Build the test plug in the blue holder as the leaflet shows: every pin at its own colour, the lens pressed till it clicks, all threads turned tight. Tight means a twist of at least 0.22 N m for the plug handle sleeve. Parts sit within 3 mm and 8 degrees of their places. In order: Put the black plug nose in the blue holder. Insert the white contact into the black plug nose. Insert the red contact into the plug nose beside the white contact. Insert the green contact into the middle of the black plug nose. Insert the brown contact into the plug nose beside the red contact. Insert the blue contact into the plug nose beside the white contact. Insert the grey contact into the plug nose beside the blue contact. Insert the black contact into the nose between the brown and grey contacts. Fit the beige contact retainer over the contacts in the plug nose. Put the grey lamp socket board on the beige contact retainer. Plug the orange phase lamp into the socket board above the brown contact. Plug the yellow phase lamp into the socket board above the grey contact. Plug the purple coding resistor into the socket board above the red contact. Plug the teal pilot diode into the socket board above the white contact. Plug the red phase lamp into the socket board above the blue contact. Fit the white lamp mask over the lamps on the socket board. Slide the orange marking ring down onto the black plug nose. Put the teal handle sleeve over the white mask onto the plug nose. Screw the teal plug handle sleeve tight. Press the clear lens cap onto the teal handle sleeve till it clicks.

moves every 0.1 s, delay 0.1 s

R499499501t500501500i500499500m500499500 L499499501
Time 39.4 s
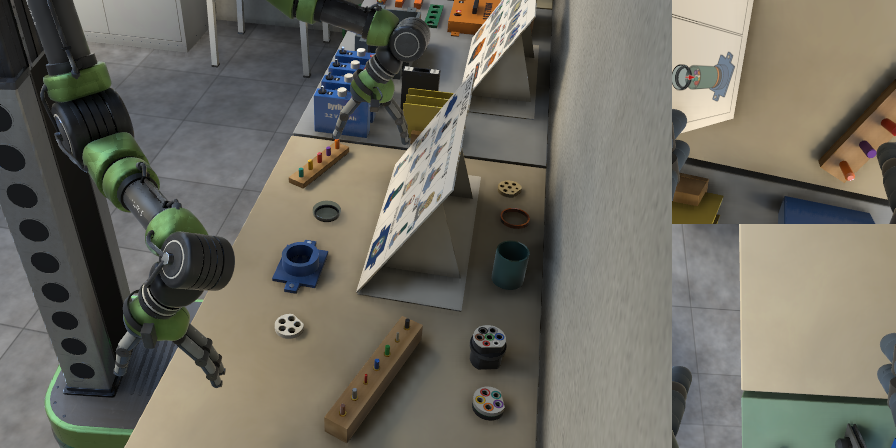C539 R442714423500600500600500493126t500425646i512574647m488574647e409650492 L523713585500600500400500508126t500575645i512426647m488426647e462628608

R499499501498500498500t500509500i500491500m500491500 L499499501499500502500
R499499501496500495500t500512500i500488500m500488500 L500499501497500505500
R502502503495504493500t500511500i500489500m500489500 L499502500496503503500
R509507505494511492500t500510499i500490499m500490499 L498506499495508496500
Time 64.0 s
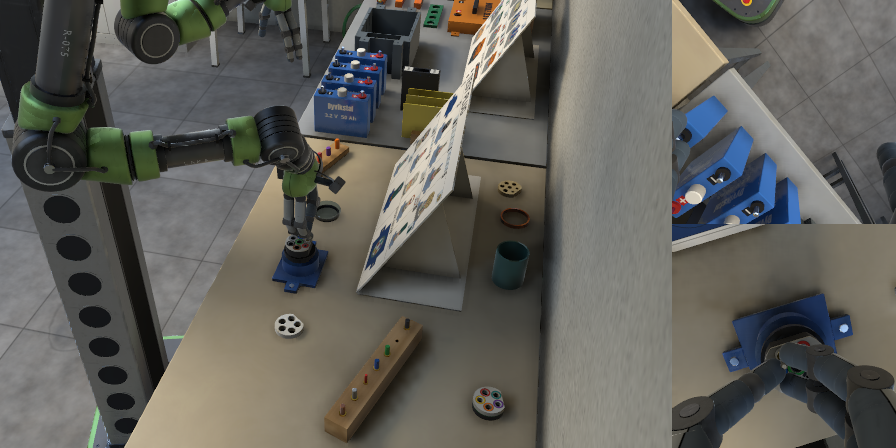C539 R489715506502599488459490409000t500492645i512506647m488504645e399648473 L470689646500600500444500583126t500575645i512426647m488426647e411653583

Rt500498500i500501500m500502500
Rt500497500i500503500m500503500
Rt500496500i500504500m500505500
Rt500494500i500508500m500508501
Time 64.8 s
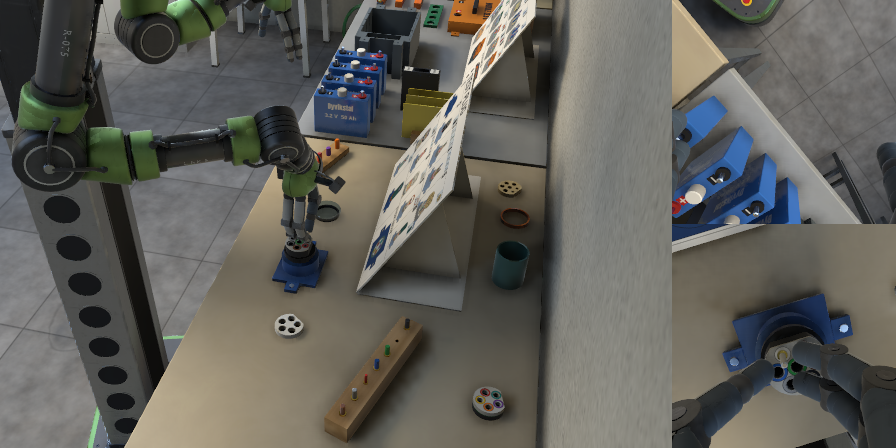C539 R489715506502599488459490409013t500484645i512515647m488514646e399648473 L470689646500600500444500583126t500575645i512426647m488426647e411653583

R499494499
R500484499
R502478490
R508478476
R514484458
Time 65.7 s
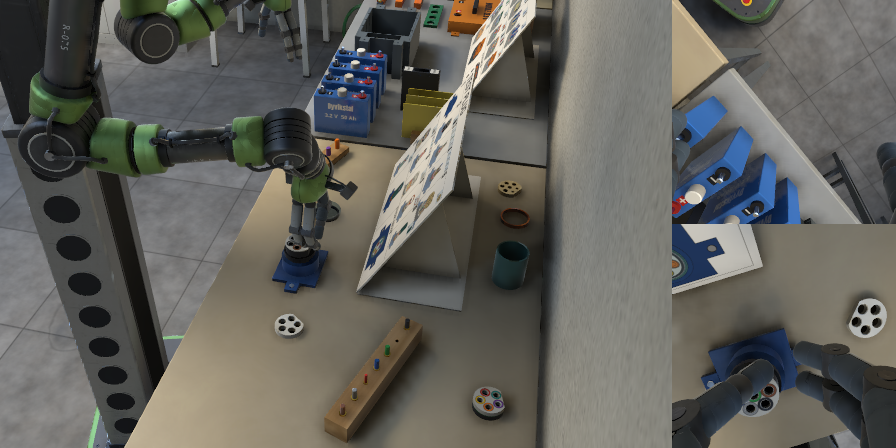C539 R495708490502599489459491409014t500484645i512515647m488515646e401649485 L470689646500600500444500583126t500575645i512426647m488426647e411653583

R525507422500500500500
R524508421
R524508421
R524508421
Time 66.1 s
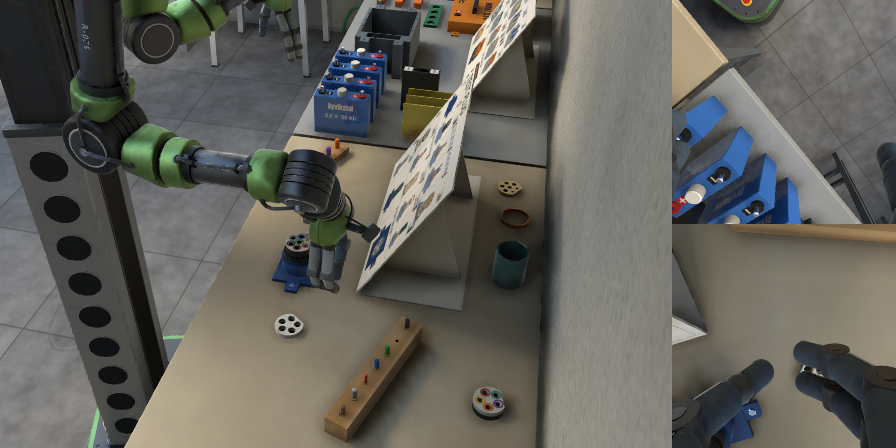C539 R503710465502599490459492409014t500484645i512515647m488515646e417653490 L470689646500600500444500583126t500575645i512426647m488426647e411653583

R524508422
R521507428
R517506440500500501500
R512504458
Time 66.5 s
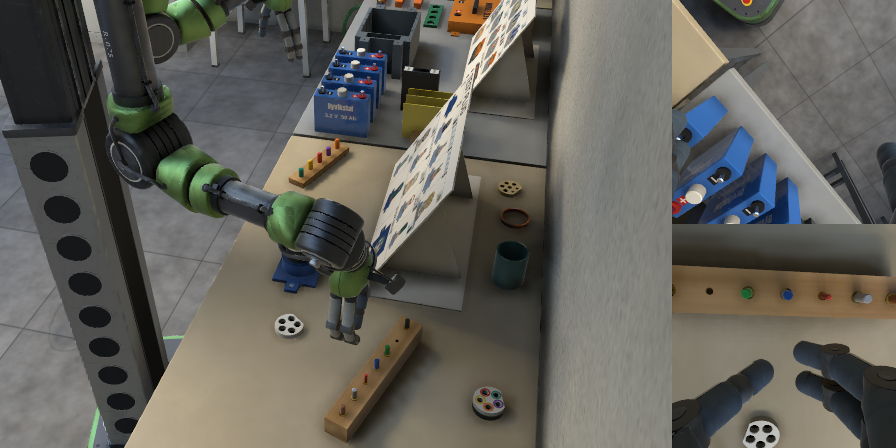C539 R511713440502599490459492409014t500484645i512515647m488515646e434655482 L470689646500600500444500583126t500575645i512426647m488426647e411653583

R506502476
hold
hold
hold
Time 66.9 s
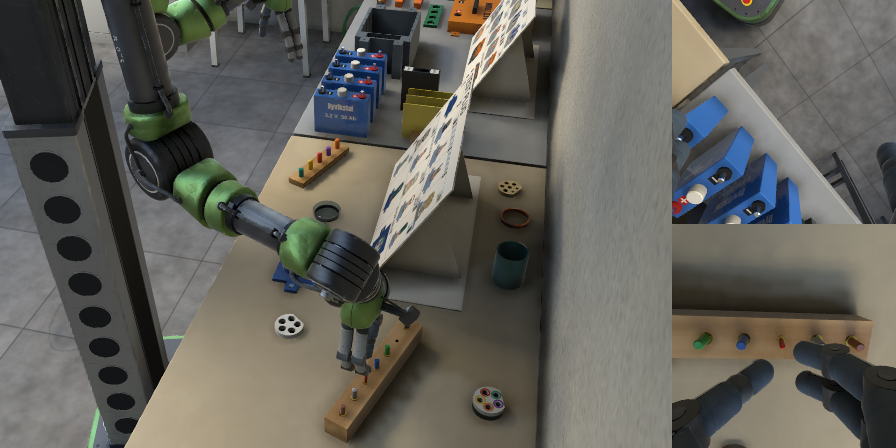C539 R514714429501600490459492409014t500484645i512515647m488515646e441654475 L470689646500600500444500583126t500575645i512426647m488426647e411653583

hold
R499508501
R499517501
R499523501
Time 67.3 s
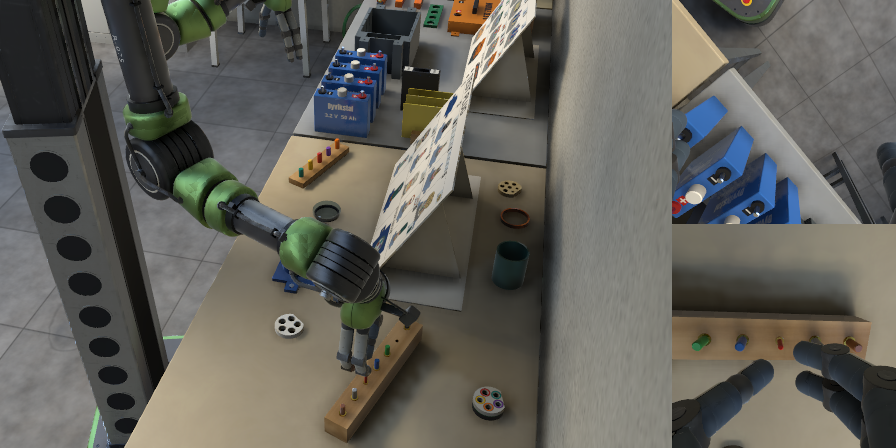C539 R514714429501599490459491409014t500484645i512515647m488515646e442654475 L470689646500600500444500583126t500575645i512426647m488426647e411653583

R499523501
R499516500
hold
R499503500
